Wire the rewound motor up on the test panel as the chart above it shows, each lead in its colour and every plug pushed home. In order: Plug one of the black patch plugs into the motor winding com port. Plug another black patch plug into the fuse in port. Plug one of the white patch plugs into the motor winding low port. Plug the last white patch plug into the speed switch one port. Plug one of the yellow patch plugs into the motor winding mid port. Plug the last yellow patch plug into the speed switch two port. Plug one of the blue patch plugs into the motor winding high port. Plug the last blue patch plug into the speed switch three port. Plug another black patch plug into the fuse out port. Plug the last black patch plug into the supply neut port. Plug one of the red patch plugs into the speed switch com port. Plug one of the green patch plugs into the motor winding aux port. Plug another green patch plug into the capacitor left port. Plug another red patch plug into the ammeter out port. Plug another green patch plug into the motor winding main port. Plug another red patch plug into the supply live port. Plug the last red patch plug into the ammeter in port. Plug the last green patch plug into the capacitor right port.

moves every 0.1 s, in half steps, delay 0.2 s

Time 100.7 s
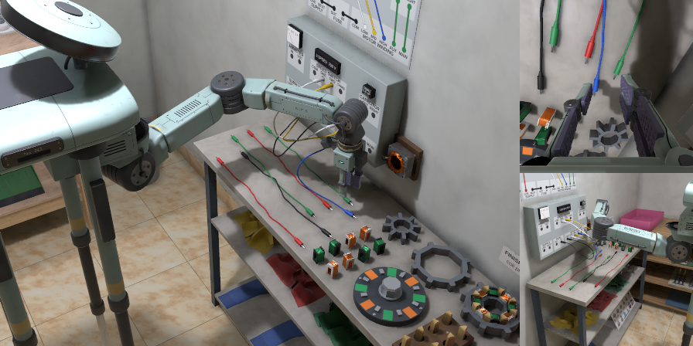C538 R562790593507600506566491575040e480739633

R499518494498510502500
R500508498
hold
R500500500500500500500
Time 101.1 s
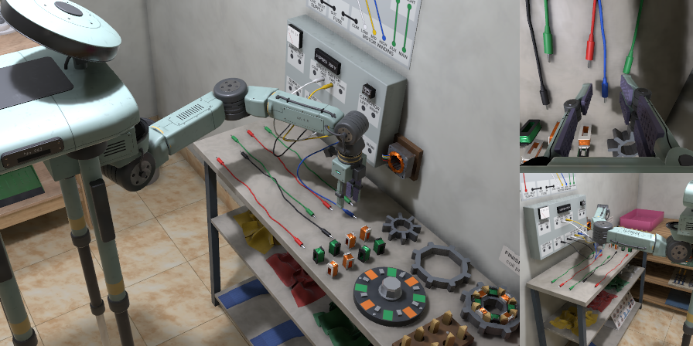C538 R561795591505600505575493566040e480742633

hold
R500508498500500500479
R501522496500498500500
R501534496
R502536500500498500500
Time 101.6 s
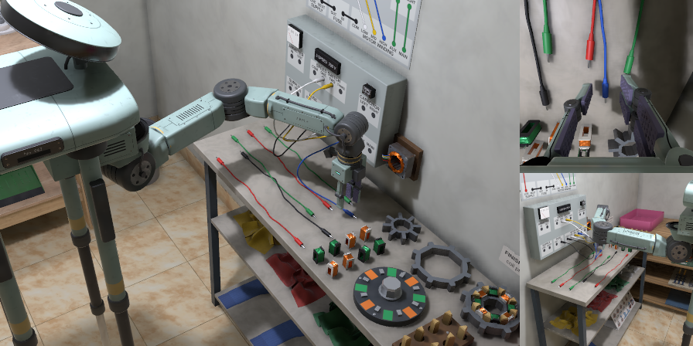C538 R561796591505600504575493566039e480742633

R502528502
R502522502
R502514500
R500508500
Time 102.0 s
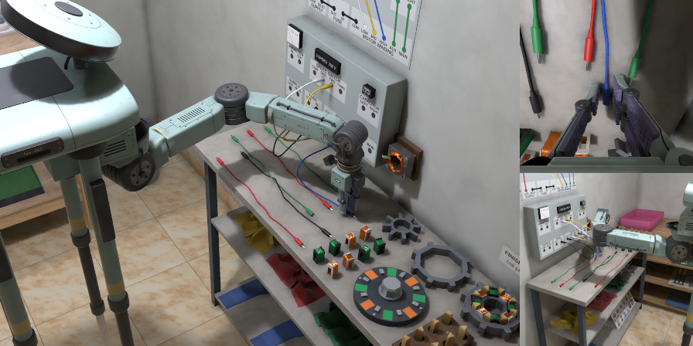C538 R562802590505600505574493567019e481746633

R500504500500500500482
hold
hold
R500502500
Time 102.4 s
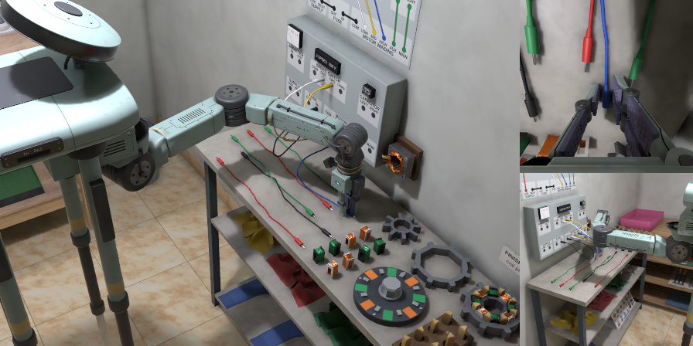C538 R562804590505600504574493567016e481747633

Re500494500
hold
hold
hold
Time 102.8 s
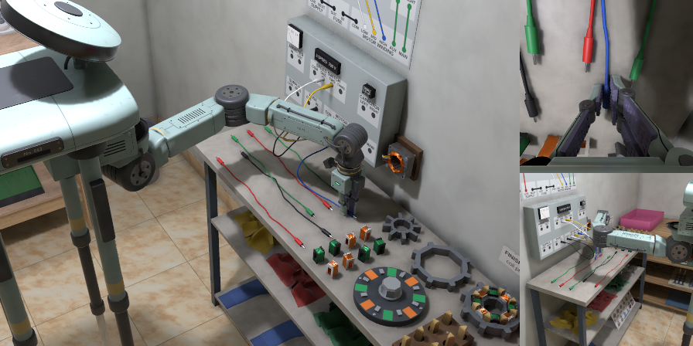C538 R562804590505600505574493567010e481746633

R498486502500498500500
R497468505502494500500
R494446513502484498500
R489434522501472494500e482462513
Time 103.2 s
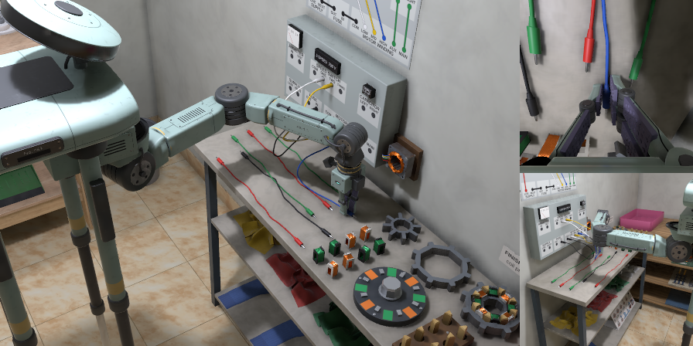C538 R561801591505600505573493568010e480745633

R483420535499460492500e471454521
R478414540499452492500e467452521
R479410544499448492500e465452520
R479410544498446490500e464452518
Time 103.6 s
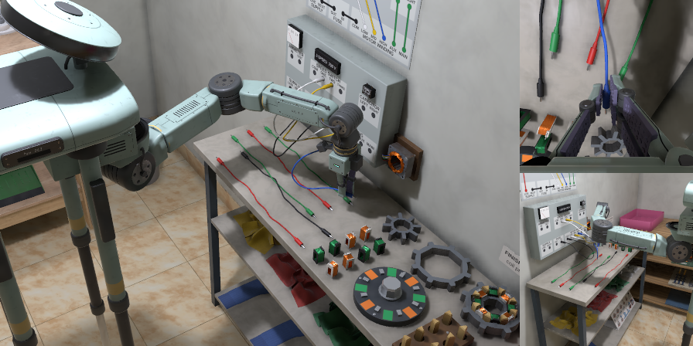C538 R558786597509599507552489585010e475736637

R477408548498446490500e462452516
R475412550498448490500e458456517
R473416559496446490500e454458517
R471422561495448491500e454462517
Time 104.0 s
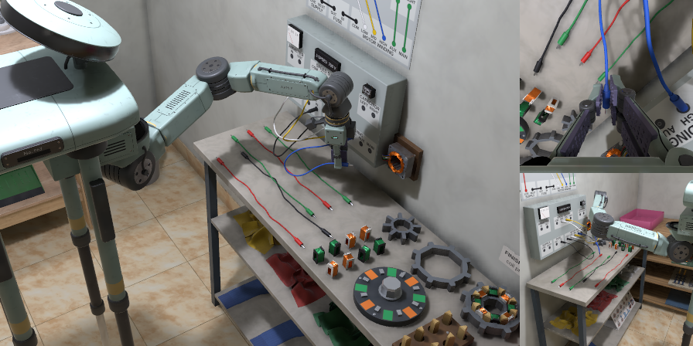C538 R554770605512599509521488597010e469729640

R468424570493446493500e454464515
R470426569491448495500e459466510
R472430569491448497500
R474432567490452500500
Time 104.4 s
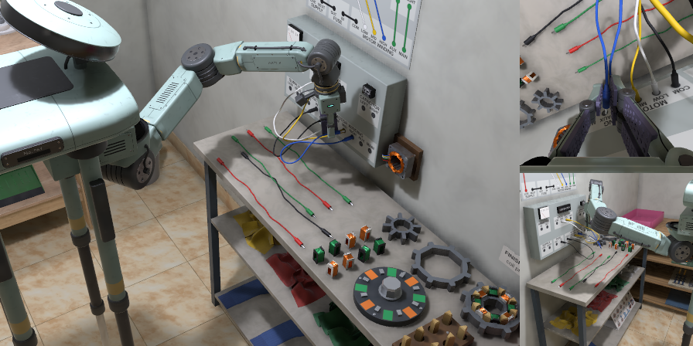C538 R547752620515598510479493598010e458719644

R481442560490458502500
R491456548492468503500
R504474536497480505500
R512486524498490502500
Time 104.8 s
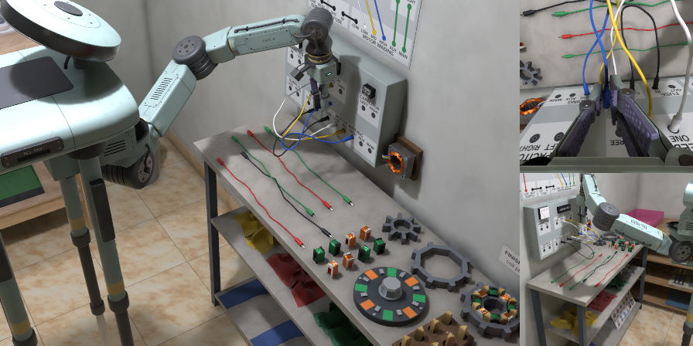C538 R543741631512599507453499588010e454715644

R510496513500496500500
R505500505500498500500
R500500500
hold
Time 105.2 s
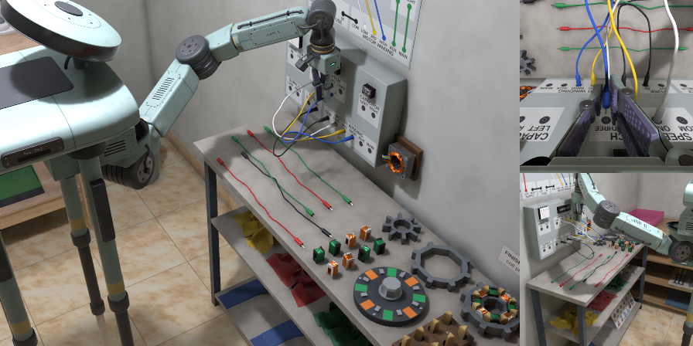C538 R545738635510599507447500585010e457714642

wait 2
R509502505
R518502509500498500500
R520502511e514496488
R518500509502498498500
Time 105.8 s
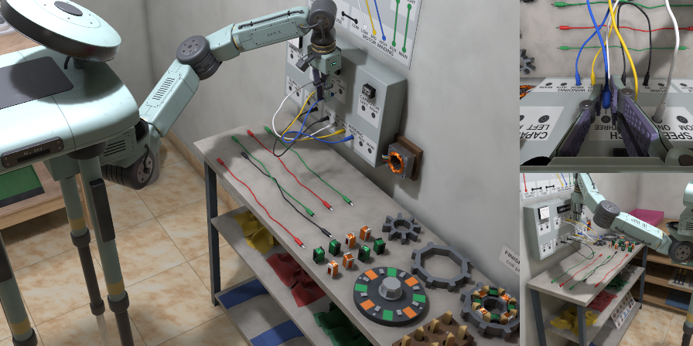C538 R546738636510599506446500584010e458714641

R513496508506500489500
R511494506511500482500
R511494506514500475500
R513496508516500473500
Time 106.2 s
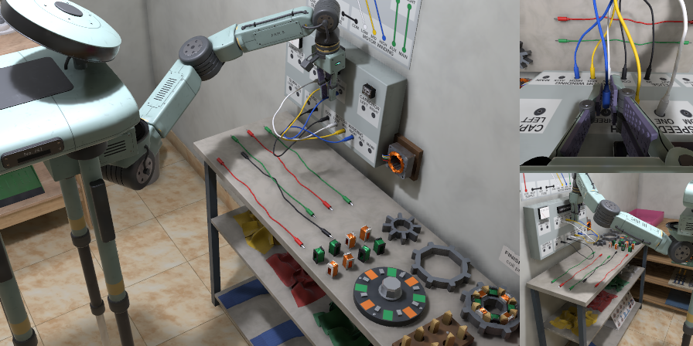C538 R549738638513599509446500584010e459714640

R516498510513502478500
R520498511508502487500
R520500511
R515500508
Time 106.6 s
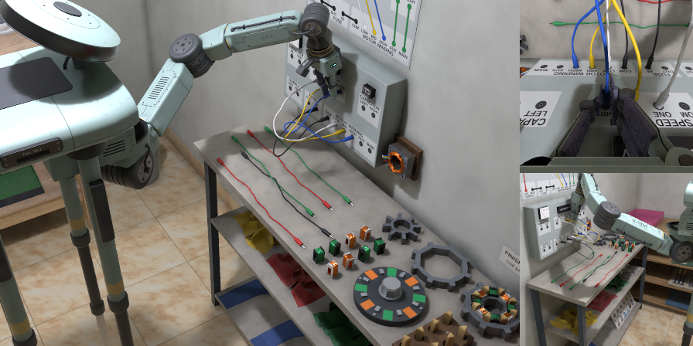C538 R550738639527595518446500584011e452714644

R504500501501500494500
R500500498e485496506
R498500498e488494504
hold
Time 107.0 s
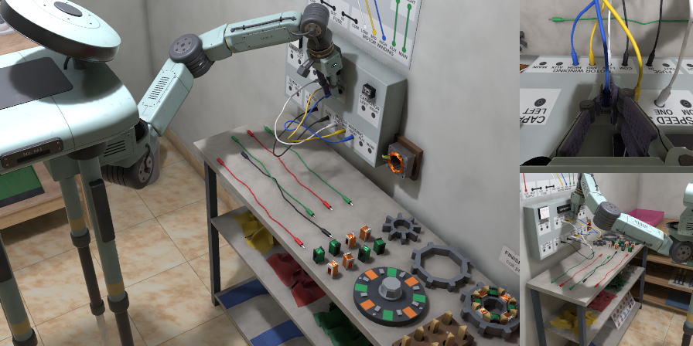C538 R551738639528594518446500584010e452714644

hold
hold
hold
R500500498500500500510
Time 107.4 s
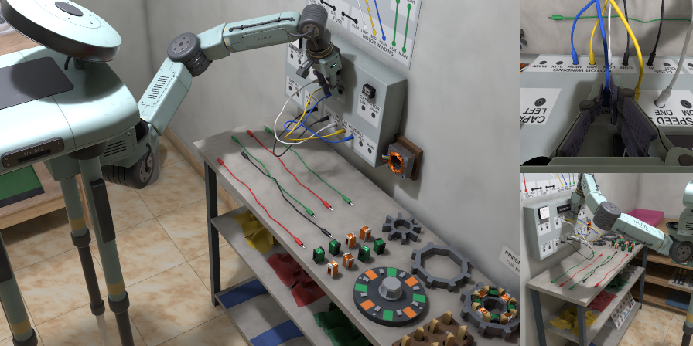C538 R551738639529594518446500584010e451714645

R500500498500500500508
hold
hold
R498498500500500500505
R493484497
